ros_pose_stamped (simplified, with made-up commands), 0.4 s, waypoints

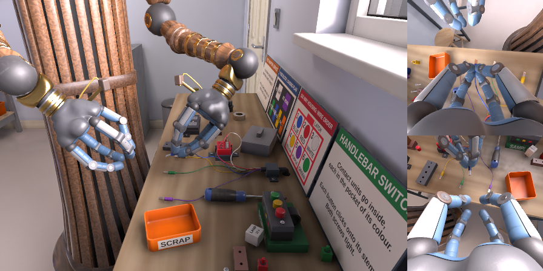R 439 -68 930, 27 62 -74, 45 -76 -48, 36, tips 0 -28 178, 28 0 179, 0 28 179, -28 0 179. L 478 71 919, -5 -70 -72, -96 -16 22, 5, tips 0 12 179, 13 0 179, 1 -12 179, -13 0 179. Base. Camera 1069 -254 1275, -75 51 -43, 57 82 -1
right_pose: {position: {x: 0.4385, y: -0.0682, z: 0.9302}, orientation: {x: -0.915, y: -0.177, z: -0.203, w: 0.299}}
right_gripper: {position: 0.0359}
right_thumb: {thumb_x: 0.0000, thumb_y: -0.0278, thumb_z: 0.1784}
right_index: {index_x: 0.0277, index_y: 0.0001, index_z: 0.1789}
right_middle: {middle_x: -0.0003, middle_y: 0.0277, middle_z: 0.1787}
right_ring: {ring_x: -0.0280, ring_y: 0.0002, ring_z: 0.1791}
left_pose: {position: {x: 0.4782, y: 0.0714, z: 0.9190}, orientation: {x: 0.731, y: -0.569, z: 0.210, w: 0.313}}
left_gripper: {position: 0.0049}
left_thumb: {thumb_x: 0.0000, thumb_y: 0.0125, thumb_z: 0.1793}
left_index: {index_x: 0.0131, index_y: 0.0000, index_z: 0.1793}
left_middle: {middle_x: 0.0008, middle_y: -0.0121, middle_z: 0.1789}
left_ring: {ring_x: -0.0126, ring_y: 0.0000, ring_z: 0.1787}
base: {forward: 0.0000, left: 0.0000, turn_left: 0.000}

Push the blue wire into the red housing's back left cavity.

right_pose: {position: {x: 0.4403, y: -0.0680, z: 0.9307}, orientation: {x: -0.916, y: -0.177, z: -0.203, w: 0.298}}
right_gripper: {position: 0.0363}
right_index: {index_x: 0.0279, index_y: -0.0005, index_z: 0.1781}
right_middle: {middle_x: -0.0002, middle_y: 0.0283, middle_z: 0.1787}
right_ring: {ring_x: -0.0282, ring_y: -0.0004, ring_z: 0.1783}
left_pose: {position: {x: 0.4604, y: 0.1093, z: 0.9312}, orientation: {x: 0.783, y: -0.575, z: 0.158, w: 0.180}}
left_gripper: {position: 0.0013}
left_thumb: {thumb_x: 0.0000, thumb_y: 0.0102, thumb_z: 0.1772}
left_index: {index_x: 0.0100, index_y: -0.0002, index_z: 0.1783}
left_middle: {middle_x: -0.0001, middle_y: -0.0109, middle_z: 0.1779}
left_ring: {ring_x: -0.0085, ring_y: -0.0004, ring_z: 0.1763}
base: {forward: -0.0001, left: -0.0001, turn_left: -0.001}
